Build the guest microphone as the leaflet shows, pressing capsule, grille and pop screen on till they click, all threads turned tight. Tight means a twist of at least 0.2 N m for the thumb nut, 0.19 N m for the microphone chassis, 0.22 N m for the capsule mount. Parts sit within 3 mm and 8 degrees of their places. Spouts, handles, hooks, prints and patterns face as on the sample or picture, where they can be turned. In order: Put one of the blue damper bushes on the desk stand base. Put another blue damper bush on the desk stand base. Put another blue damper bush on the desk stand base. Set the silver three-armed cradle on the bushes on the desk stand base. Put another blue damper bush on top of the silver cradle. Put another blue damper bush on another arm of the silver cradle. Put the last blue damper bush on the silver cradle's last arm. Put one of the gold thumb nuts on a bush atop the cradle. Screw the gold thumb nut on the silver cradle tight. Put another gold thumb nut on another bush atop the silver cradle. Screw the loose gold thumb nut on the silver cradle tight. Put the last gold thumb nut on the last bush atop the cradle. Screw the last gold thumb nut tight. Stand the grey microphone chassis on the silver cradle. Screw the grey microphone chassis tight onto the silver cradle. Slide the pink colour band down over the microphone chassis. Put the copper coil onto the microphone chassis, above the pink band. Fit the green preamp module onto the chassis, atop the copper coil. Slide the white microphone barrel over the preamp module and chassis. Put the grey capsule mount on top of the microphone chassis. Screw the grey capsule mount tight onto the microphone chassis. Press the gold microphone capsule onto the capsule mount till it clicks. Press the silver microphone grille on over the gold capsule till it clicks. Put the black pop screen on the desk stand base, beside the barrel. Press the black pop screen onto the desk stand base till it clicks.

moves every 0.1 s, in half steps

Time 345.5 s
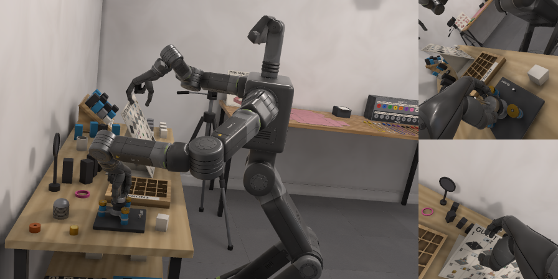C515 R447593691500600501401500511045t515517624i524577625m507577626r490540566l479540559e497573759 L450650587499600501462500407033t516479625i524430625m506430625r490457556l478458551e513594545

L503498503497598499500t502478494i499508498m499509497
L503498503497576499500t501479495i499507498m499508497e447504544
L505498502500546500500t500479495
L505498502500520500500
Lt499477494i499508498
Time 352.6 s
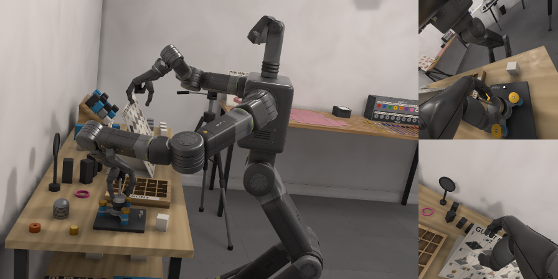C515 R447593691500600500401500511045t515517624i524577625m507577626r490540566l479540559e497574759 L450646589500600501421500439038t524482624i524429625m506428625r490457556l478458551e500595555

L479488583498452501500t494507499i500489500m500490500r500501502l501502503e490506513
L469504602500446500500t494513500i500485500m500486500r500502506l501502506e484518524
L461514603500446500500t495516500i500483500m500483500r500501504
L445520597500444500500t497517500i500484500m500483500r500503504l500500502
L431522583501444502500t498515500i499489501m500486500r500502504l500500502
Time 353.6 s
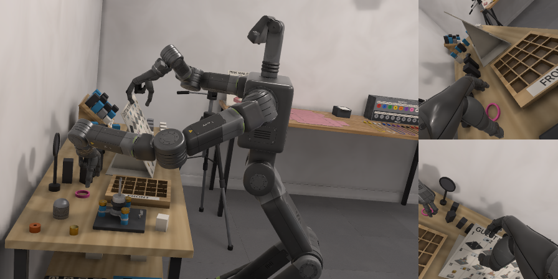C515 R447593691500600501401500511045t515517624i524577625m507577626r490540566l479540559e496573758 L419653625501600500498500400095t515509624i524398626m506398625r490460565l478461559e487601578

L463534511499468503500
L487530501499482503500
L497520499
L502510499
hold
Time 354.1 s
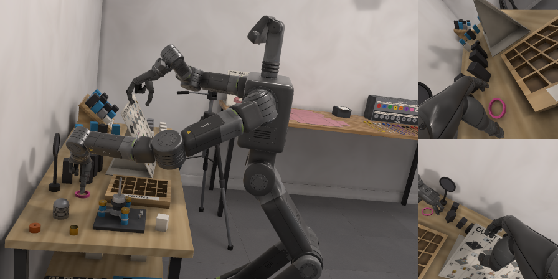C515 R447593691500600500401500511045t515517624i524577625m507577626r490540566l479540559e496573758 L412660627500600500518500402095t515509624i524398625m506398625r490460566l478461560e486603581

hold
hold
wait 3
L502496499
Le497492497
hold
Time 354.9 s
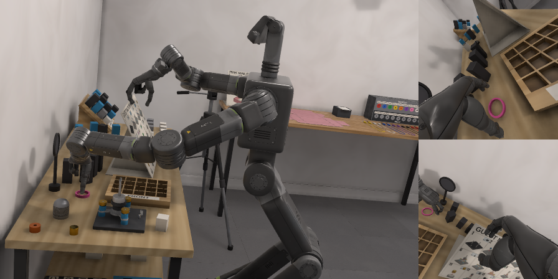C515 R447593691500600500401500511045t515517624i524577625m507577626r490540566l479540559e496573758 L412661627500600500518500402095t515509624i524398625m506398625r490460566l478461560e486603581

hold
hold
L503508501t500494500i500505500m501506500
L503520501t500488500i500511500m501512500
L503528501t500488500i500511500m500513500
L501526502t500489500i500510500m500512501
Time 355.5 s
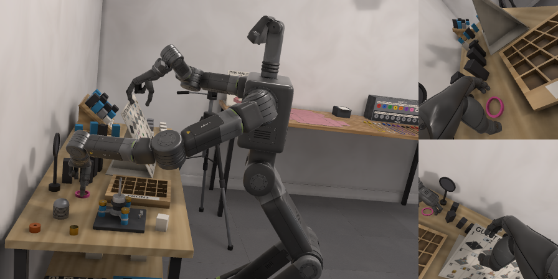C515 R447593691500600500401500511045t515517624i524577625m507577626r490540566l479540559e496573758 L412664627500600500518500402073t515498624i524409626m507409625r490460566l478461560e486604582

L503520501t500488500i500511500m500512500
L503512501t500487500i500510500m500512500
L503504501t500489500i500510500m500511500
Lt500492500i500505500m500505500
Lt500503500i500506500m500499500
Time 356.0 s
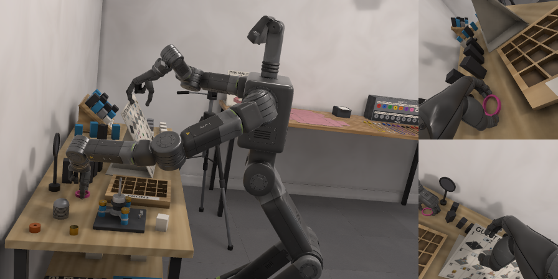C515 R447593691500600500401500511045t515517624i524577625m507577626r490540566l479540559e496573758 L412668627500600500518500402046t515485625i524423626m506424626r490460566l478461560e486605583

Lt500499499i500502499m500503499
Lt500493499i500503499m500505499r500500498l501500498
Lt501486498i499504499m500507498r500500497
Lt501488499m500505499l501500497
Lt501487499i499505500m500507499r500500497
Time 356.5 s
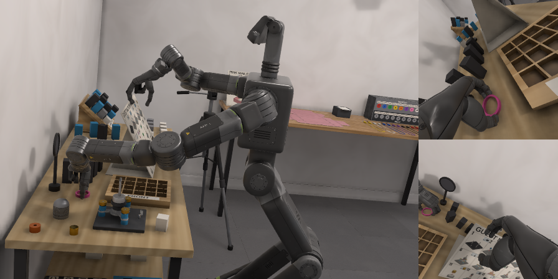C515 R447593691500600500401500511045t515517624i524577625m507577626r490540566l479540559e496573758 L412668627500600500518500402045t515485624i523424625m506425625r490460563l479461557e486605583

Lr500500497l500500498
Lt500488498i500506499r500500497l500500498
L502496499
L507480495r500500497l500499498
L513458490
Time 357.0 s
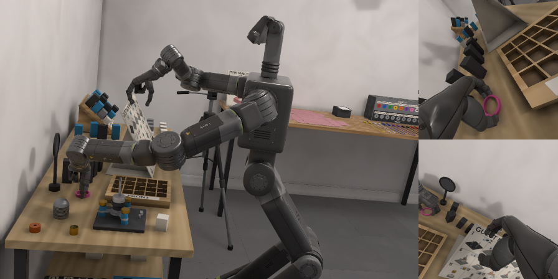C515 R447593691500600500401500511045t515517624i524577625m507577626r490540566l479540559e496574758 L412667627500600500518500402044t515485624i524425625m506425626r491460560l479460555e486605582

L528436475500504500500r499499498l500499498
L543424458
L554422447500504500500
L560424442500506500500t501488499r500499499l500499498
L562428441501506497500e545468427
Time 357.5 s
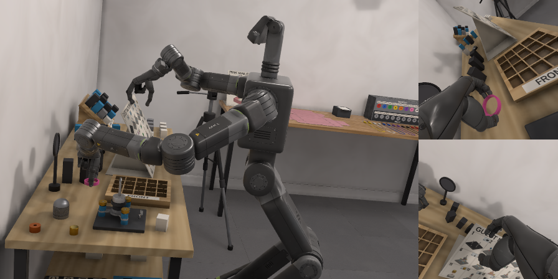C515 R447593691500600500401500511045t515517624i524577625m507577626r490540566l479540559e496573758 L423649615499600500514500401044t515485624i524425625m507425626r490459557l478459552e495600564

L561430439501506497500e547462430
L562430437r500498499
L564430436499506498500
L565432438500506500500
L565436438500506500500
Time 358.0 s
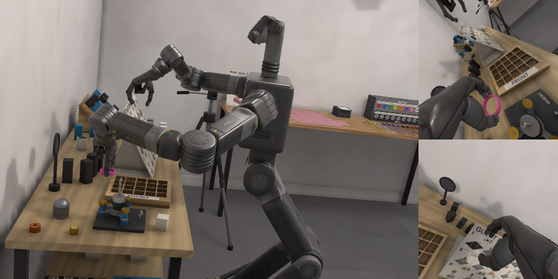C515 R447593691500600500401500511045t515517624i524577625m507577626r490540566l479540559e497573759 L437633600499600500510500400045t515485625i524425625m507425626r490457556l478458551e509590547

L566442435501506497500
L559456440501506497500
L540490461
L518520486500502500500
L504532500
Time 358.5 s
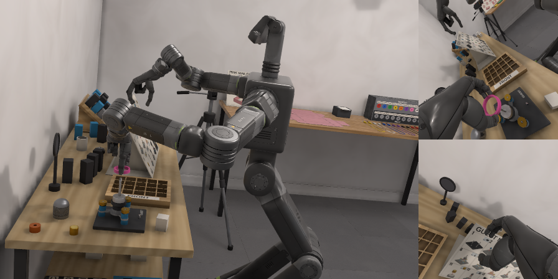C515 R448593691500600500401500511045t515517624i524577625m507577626r490540566l479540559e497573759 L451625587500600500506500400044t515485625i524425625m507425626r490457556l478458550e521583538

L500522500
L501510502
hold
hold
hold
